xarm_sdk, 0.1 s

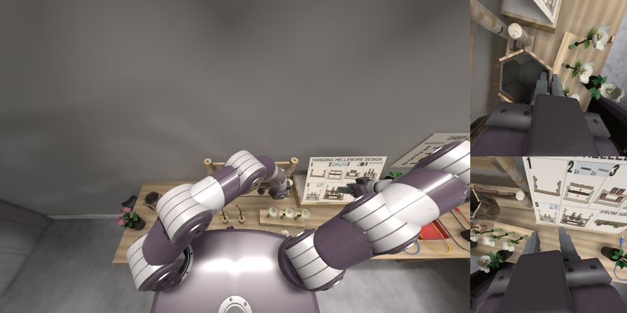R 350 -511 1154, 47 16 -87, 32 -95 0, 40. L 366 -242 1062, 9 -34 -94, -99 -8 -7, 11. Base. Head 0 52. Camera 18 -4 1811, 62 0 -79, 0 -100 0
right.set_servo_cartesian([349.9, -510.5, 1153.6, 180.0, -29.7, 18.6])
right.set_gripper_position(365)
left.set_servo_cartesian([366.1, -242.3, 1062.1, -175.6, -19.9, -87.1])
left.set_gripper_position(97)
base.move(0.0, 0.0, 0.0)
head.move(0.1, 51.7)

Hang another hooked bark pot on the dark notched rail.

right.set_servo_cartesian([349.9, -510.6, 1153.6, 180.0, -29.7, 18.7])
left.set_servo_cartesian([380.1, -257.2, 1019.6, -175.7, -21.7, -90.1])
left.set_gripper_position(0)
